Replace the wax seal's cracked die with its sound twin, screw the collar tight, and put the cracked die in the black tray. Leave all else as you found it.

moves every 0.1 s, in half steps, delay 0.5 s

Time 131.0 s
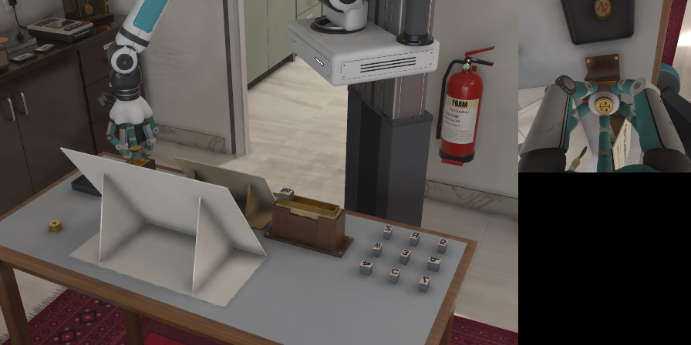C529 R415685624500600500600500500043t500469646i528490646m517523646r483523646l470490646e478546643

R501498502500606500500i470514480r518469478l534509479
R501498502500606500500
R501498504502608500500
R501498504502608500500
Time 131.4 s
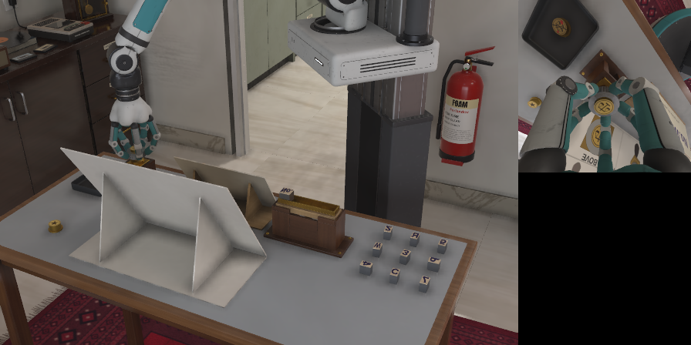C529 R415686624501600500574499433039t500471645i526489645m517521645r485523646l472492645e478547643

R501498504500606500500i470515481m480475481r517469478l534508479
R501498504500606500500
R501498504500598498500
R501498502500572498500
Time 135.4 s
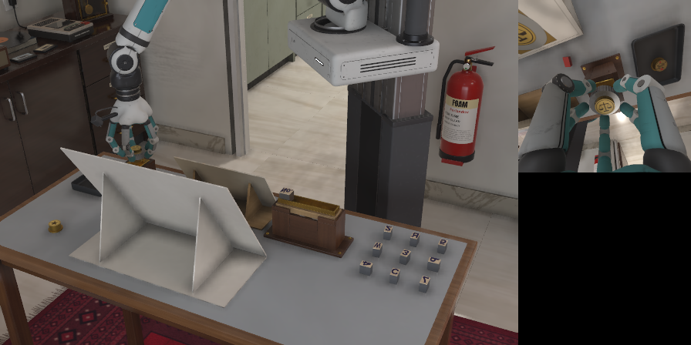C529 R415686624500600501509499600054t500465646i533489646m520528646r479528646l467489646e478547643

R502502500500392500500
R501502502500394500500
R501500502500394500500
R501500502500394500500
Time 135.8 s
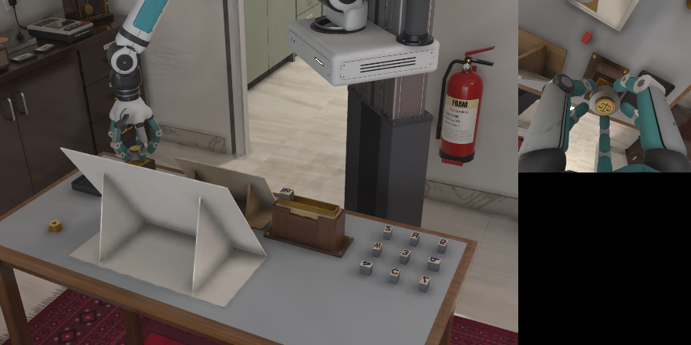C529 R415686624500600500436500577055t500464647i534489646m521529646r479528647l466489646e478547643

R501500502500394500500
R500502502500392500500
R500502502500392500500
R502502500500394500500
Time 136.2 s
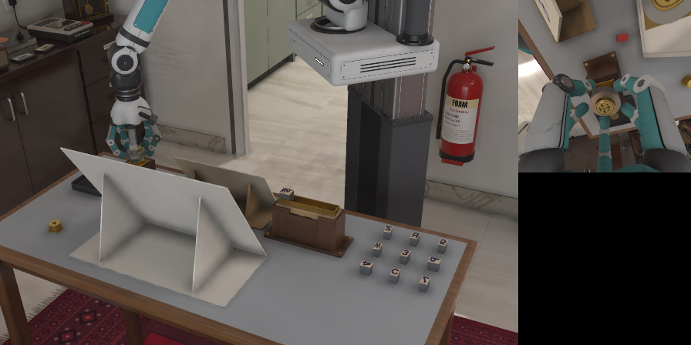C529 R415686624500600500400500509055t500464647i534489646m521529646r479528647l466489646e478547643

R502500500500394500500
R501500502500394500500
R501500502500394500500
R501500502500392500500
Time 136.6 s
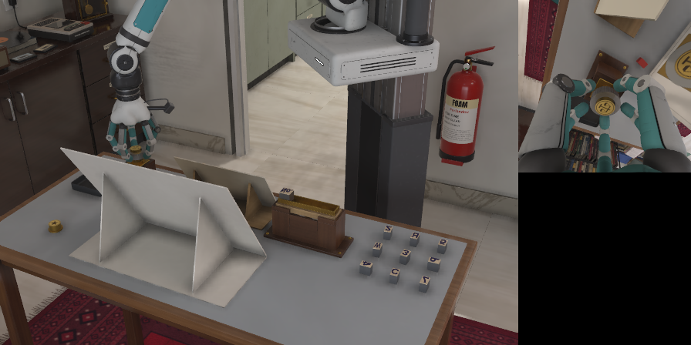C529 R415686624500600500424500435055t500464647i534489646m521529646r479528647l466489646e478547643

R501500502500392500500
R501502502500394500500
R501502502500394500500
R502500500500394500500t500501500
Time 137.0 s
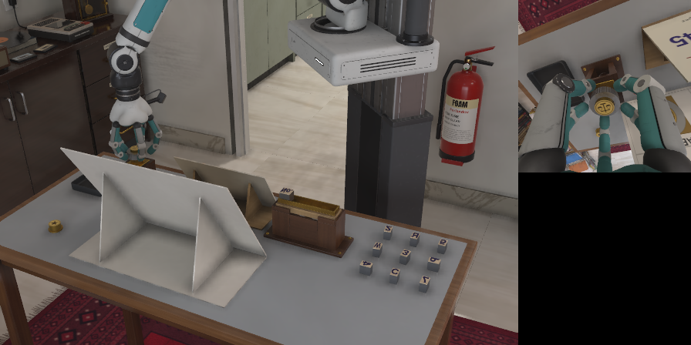C529 R415686624500600500493500400055t500464647i534489646m521529646r479528647l466489646e478547643

R502500500500394500500t500504500i497501500m498497500r502497500l503501500
R501502502500392500500t500506500i496501500r503496500l504501500
R501502502500416500500t500506500i496501500m498496500r503496500
R500500502498460500500t500503500i496501500m498496500r503496500l504501500
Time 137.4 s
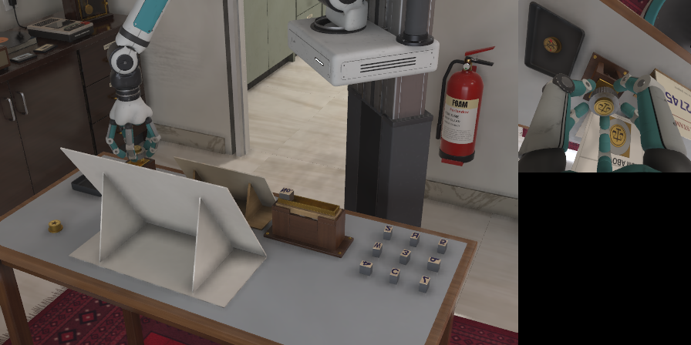C529 R415686624500600500566500425055t500464647i534489646m521529646r479528647l466489646e478547643

R501500502498490500500t500500499i496501500m498497500r503496500l504501500
Ri496501500m497497500r500499500l504501500
Rt500507498i495502498m496496498r504494497l506502498
R501502502500524500500t500517493i483506491m489486491r512484490l518507491
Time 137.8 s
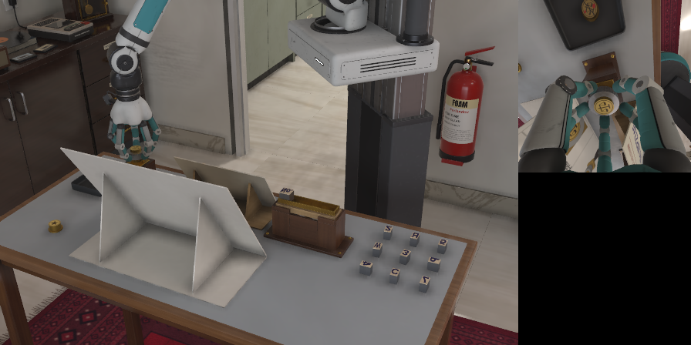C529 R415686624500600501600500494048t500469647i531490646m519527646r481526647l469490646e478547643

R501502502500566500500t500525488i472510483m483476483r519475482l529510482
R501500502500596500500i472509483m482476483r519474481l530509482
R501500502500606500500i473509484m483478484r518475482l529508483
R501500502500606500500t500521489i474509485m483478485r518475483l528507484
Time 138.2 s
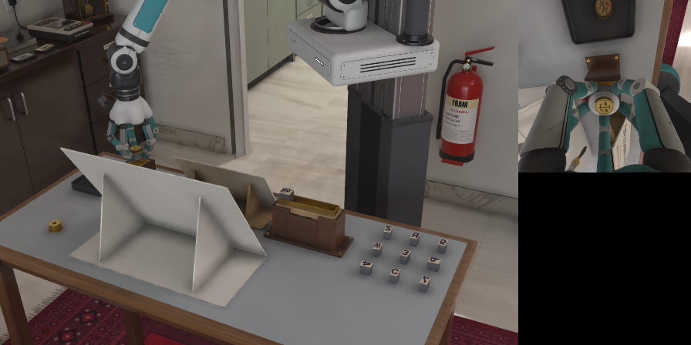C529 R415686624500600500600500503045t500469647i528490647m518524647r482524647l471490647e478547643

R501500502500606500500i475509485m483479485
R501500502500608500500t500521490i475508486r517476484l527507485
R501500502500608500500
R501500502500608500500
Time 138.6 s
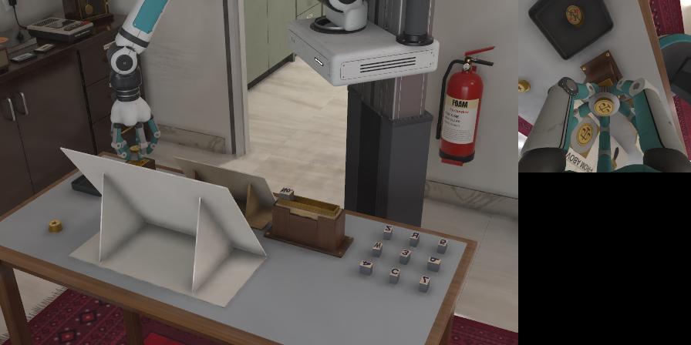C529 R415686624500600500589500454040t500472646i526491645m517522645r483523646l472492646e478547643

R501500502500606500500
R501500502500606500500t500520490i476508486m483480486l526506485
R501500502500608500500i476508487r516477485l526506486
R501500504500608500500
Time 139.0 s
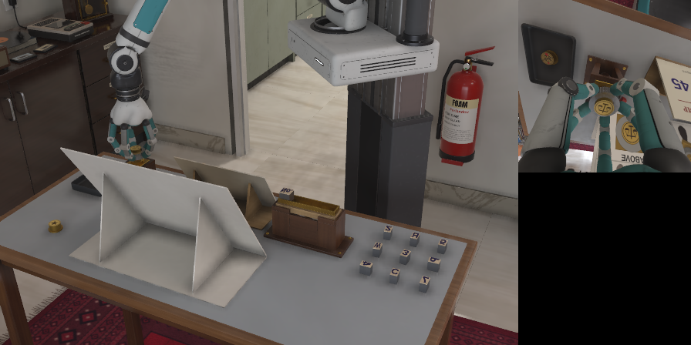C529 R415686624500600500529500404041t500472646i526491645m517523645r483523646l472492646e478547643

R501500504500606500500
R501500504500606500500
R501500504500608500500
R501500504500606500500
